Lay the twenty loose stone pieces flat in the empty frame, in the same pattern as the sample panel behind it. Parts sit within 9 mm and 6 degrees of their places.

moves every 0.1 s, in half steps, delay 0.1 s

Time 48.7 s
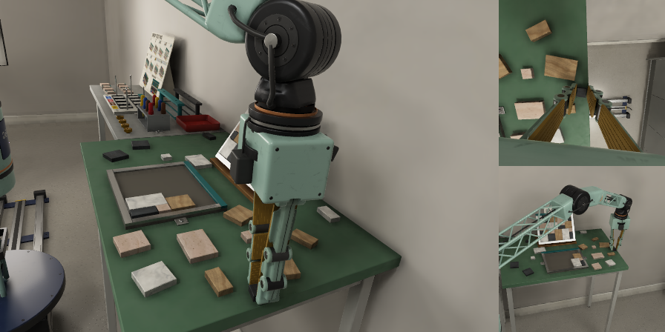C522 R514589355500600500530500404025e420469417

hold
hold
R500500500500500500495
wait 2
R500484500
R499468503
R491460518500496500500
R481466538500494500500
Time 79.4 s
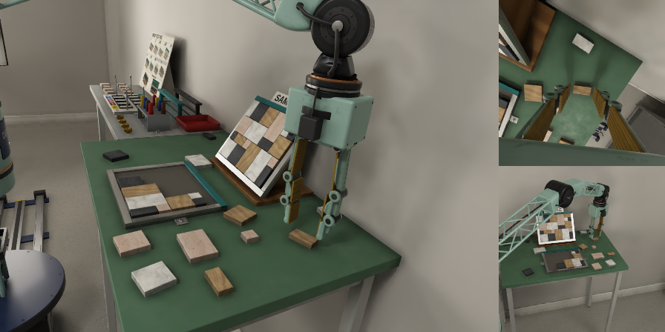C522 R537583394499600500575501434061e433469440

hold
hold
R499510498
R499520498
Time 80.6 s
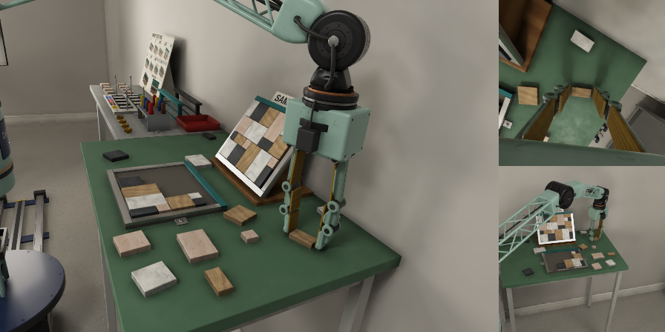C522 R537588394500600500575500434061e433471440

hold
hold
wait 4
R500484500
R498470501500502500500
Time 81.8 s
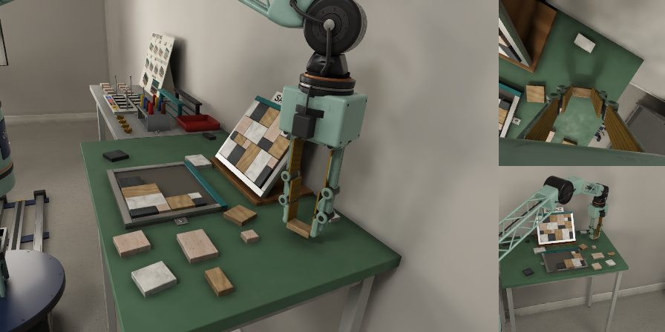C522 R532582396501600500572499431050e428455442

R421488547501514502500
R421494549501514504500
R421496549502514506500
R421498549502512506500
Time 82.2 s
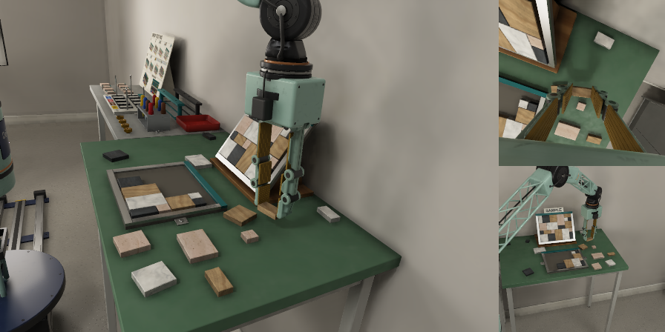C522 R516580406502600499564498423050e420433448

R421502547504512505500
R423506548504512505500
R425508548504514505500
R428506545501514504500
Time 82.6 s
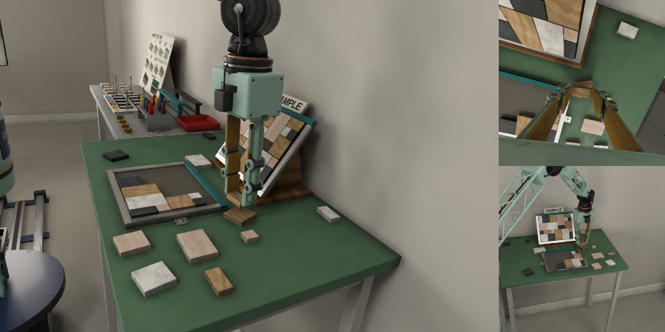C522 R500580416502600499557499418050e413420452

R440504537501514504500
R456504527501512504500
R475502514502510506500
R489500506501508504500
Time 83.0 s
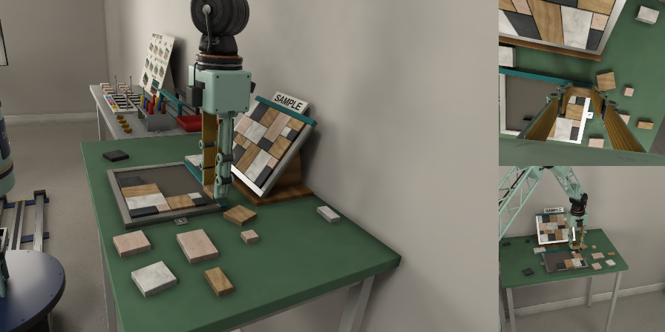C522 R488581423501600499549499413050e409414455

R496498501
hold
hold
R502500499
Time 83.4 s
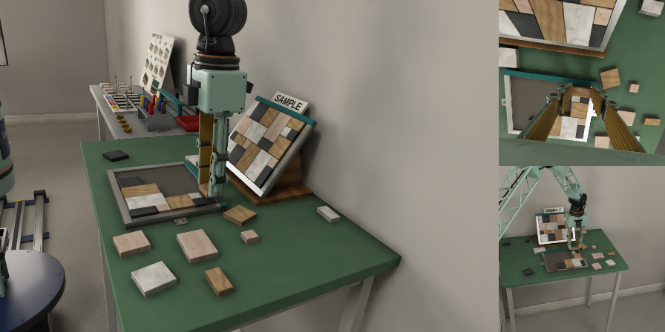C522 R487581423500600500546500411050e409414455

hold
hold
hold
R502500499
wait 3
R500510500
R500522500
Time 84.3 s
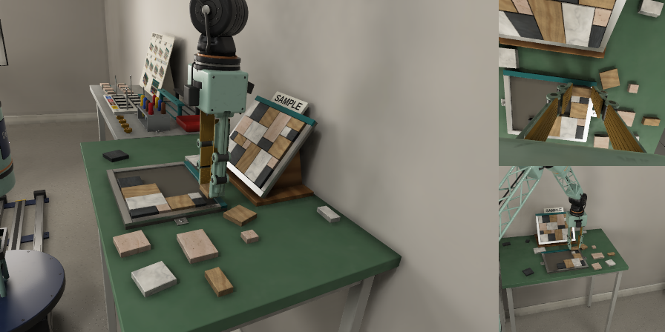C522 R488581423500600500546500411050e410415455

R501528497
R501522497
R499512498
hold
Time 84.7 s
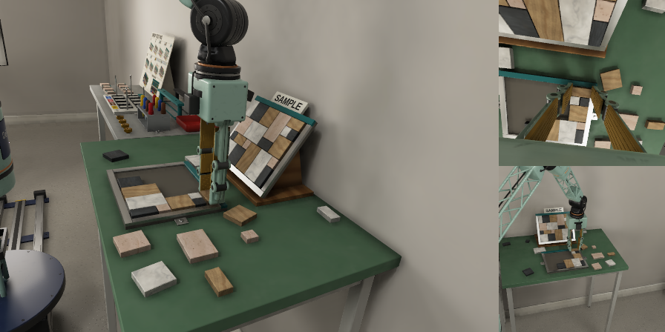C522 R488586423500600500547500411050e411417454

hold
R501502497500500500514
R501500497500500500505
hold
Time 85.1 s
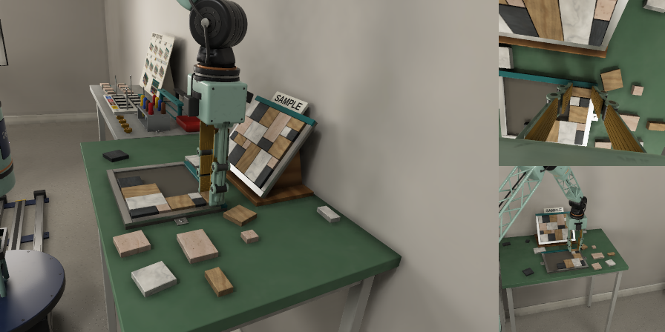C522 R488586423500600500547500411050e411418454

hold
hold
hold
hold
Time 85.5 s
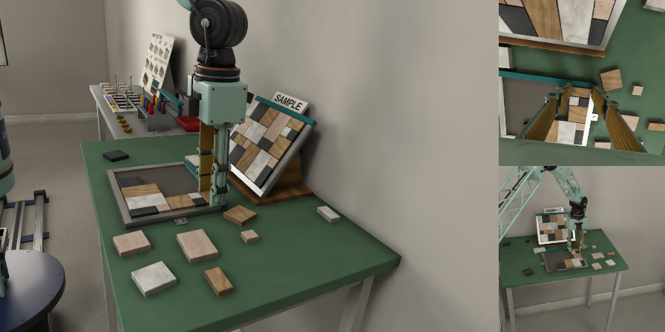C522 R488586423500600500546500411056e411417454

hold
R500490500
R501478497500500500479
R513472481
R525478462
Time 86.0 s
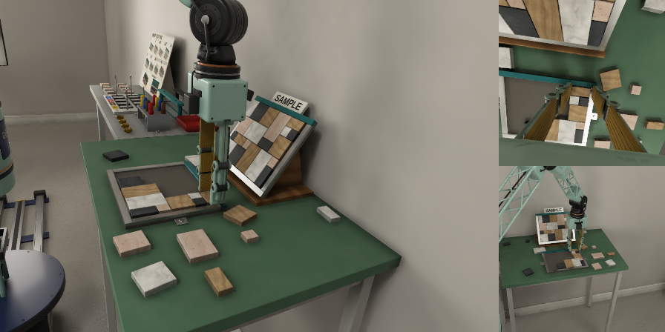C522 R488583422500600500547500411054e410416454

R539488445
R546494434500498500500
R550500429
R551506424
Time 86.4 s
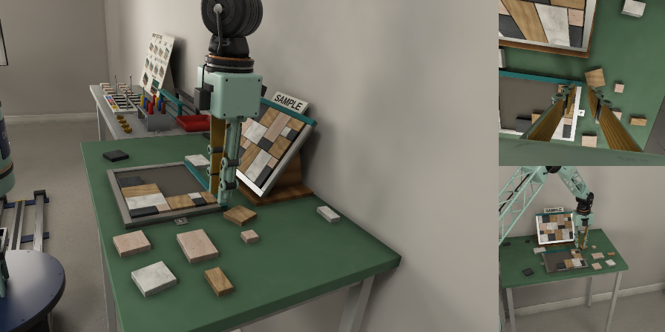C522 R496580411499600500547500412035e413424447

R551510426
R548516429
R538516443
R530512456497498497500
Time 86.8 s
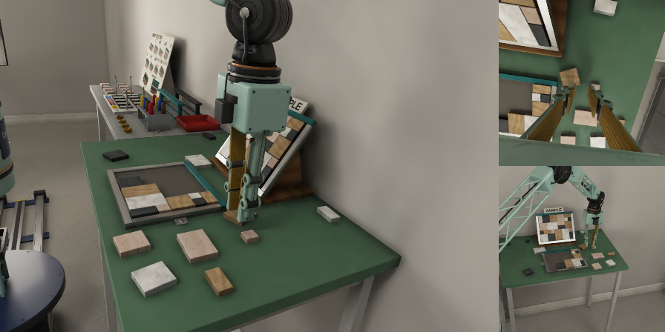C522 R506582396499600501547501412035e418437439

R519504475
R510502486
hold
R502498499499500498500
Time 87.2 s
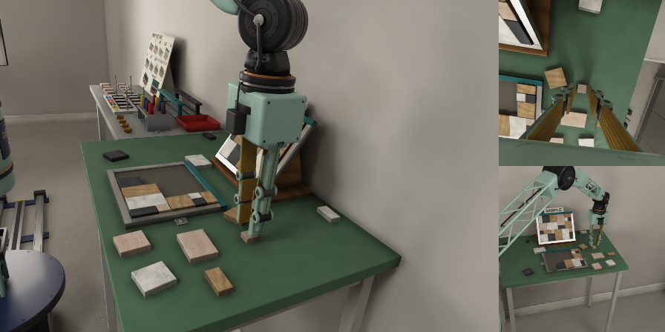C522 R510584391499600500548501412035e419440438

hold
hold
R500512500
R500522500
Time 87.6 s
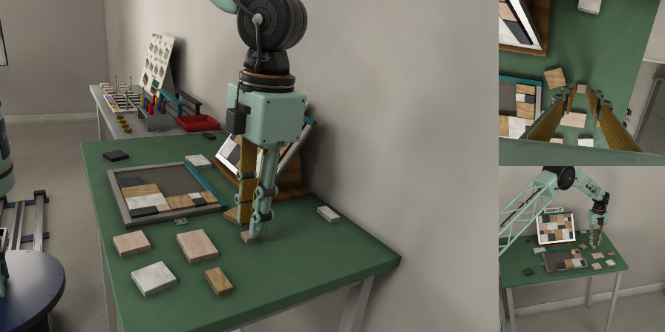C522 R510583391500600500548500412035e419440438

R500526500
R500520500
R500512500
R500508500
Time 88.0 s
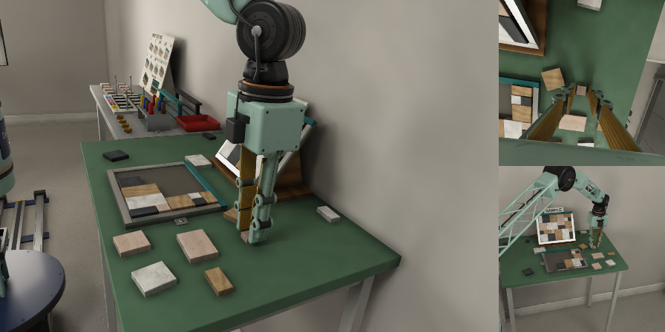C522 R510588391500600500548500412035e420443437

hold
R500500500500500500486
hold
hold
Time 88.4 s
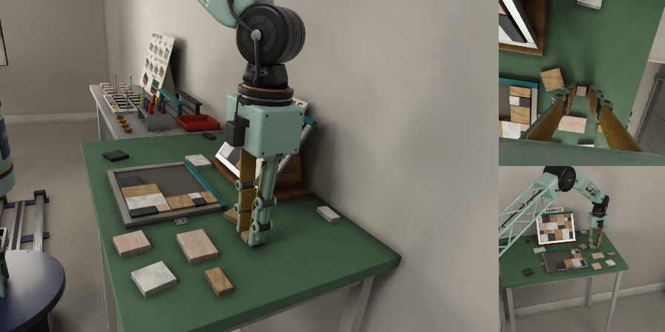C522 R510589391500600500548500412032e420443437

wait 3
R500500500500500500495
hold
hold
R500484500
R497470503
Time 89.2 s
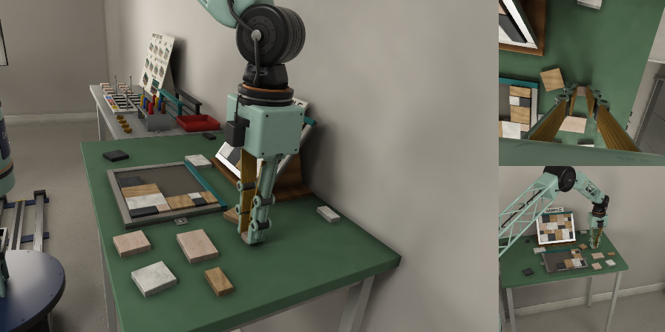C522 R510588391500600500548500412024e420442437

R483460512
R466466526
R445472543
R428480555
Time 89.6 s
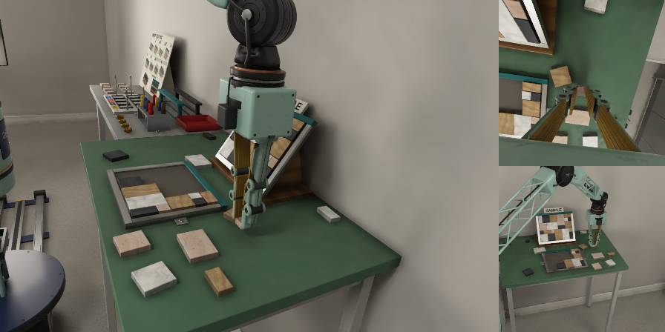C522 R504581396501600500548499412024e415431441

R418490563
R414496564
R416498566
R416498564504502505500
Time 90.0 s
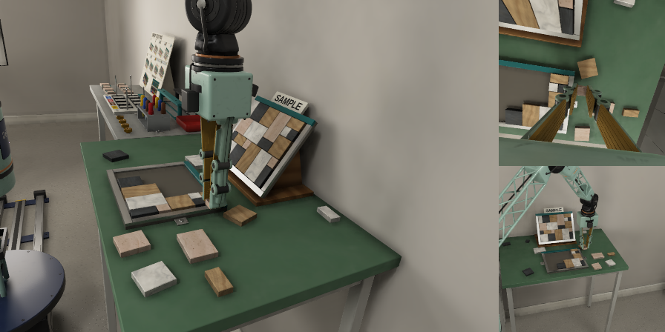C522 R486580409502600499548498412024e406415448

R416498564
R416502564
R416504564
R418506563
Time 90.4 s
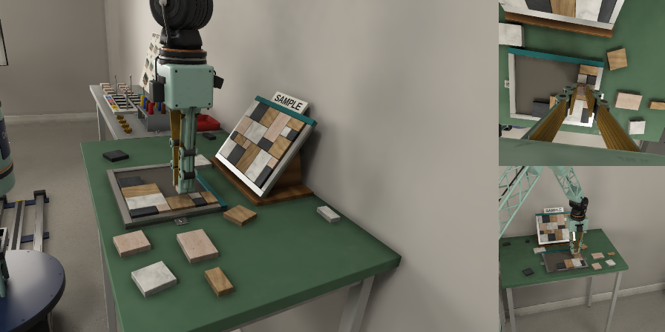C522 R469580422502600499547498412024e399404454

R421508560
R430508555502502506500
R444506542
R459502530
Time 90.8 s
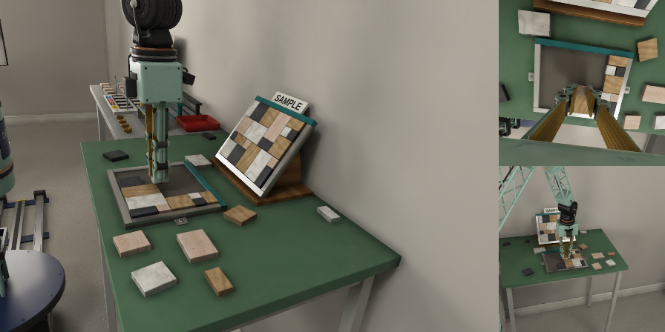C522 R454581433501600499547499411024e395397459

R477502518
R489502510
hold
hold
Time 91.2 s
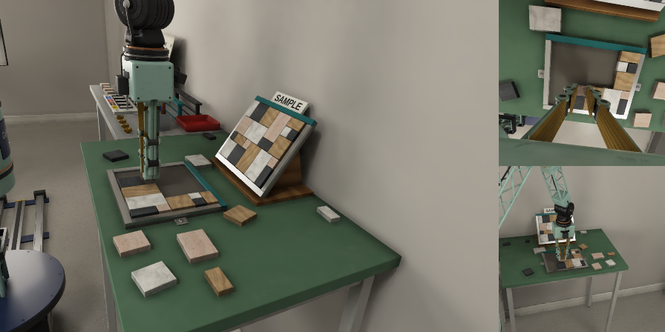C522 R450582436499600500547500412024e394396460

hold
R500508500
R500516500
R499518498499500498500
